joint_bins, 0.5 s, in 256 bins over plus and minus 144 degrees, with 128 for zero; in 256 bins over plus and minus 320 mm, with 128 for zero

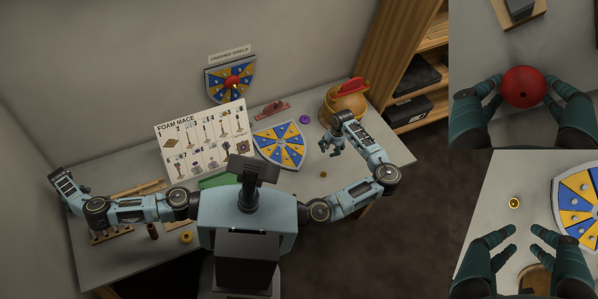R joints 109 66 -112 96 97 -85 -29, 482 -359 136, 0 0 -100, 55 84 0, 22, tips 19 -19 131, 19 19 131, -19 19 131, -19 -19 131. L joints 85 107 -107 62 -78 72 137, 192 738 27, 0 -1 -100, -100 -8 0, 67, tips 19 42 131, 19 -41 131, -19 -42 131, -19 41 131. Torso joints 614. Base. Camera -477 32 1515, 56 5 -83, 8 -100 0

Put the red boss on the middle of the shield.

128 128 128 128 128 128 128 49 128 128 128 128 128 128 128 128 128 128 128 128 130 136 141 142 121 140 136 146 128 128 128 128 128 128 128 128 128 128 128 128 129 128 128 128
